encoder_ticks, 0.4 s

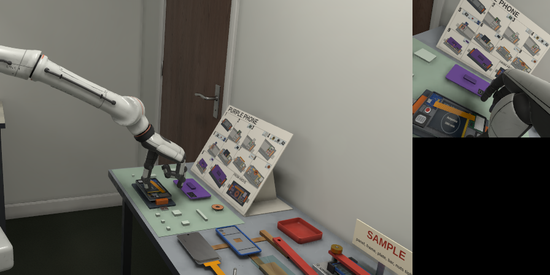R joints 21 8 108 2 32 -17, 642 -172 840, 2 5 -100, 95 -30 0, 56, tips 22 13 176, 21 119 178, 9 61 106, -14 57 94, -31 56 85. Torso joints 308. Base. Camera -102 -1286 1395, 61 75 -28, 79 -61 8
2282,2136,3278,2069,2408,1850,56,22,13,176,21,119,178,9,61,106,-14,57,94,-31,56,85,308,0,0,2048

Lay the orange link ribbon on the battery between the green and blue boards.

2262,2147,3259,2040,2411,1883,97,21,-16,175,22,149,176,9,61,106,-14,57,94,-31,56,84,308,0,0,2048
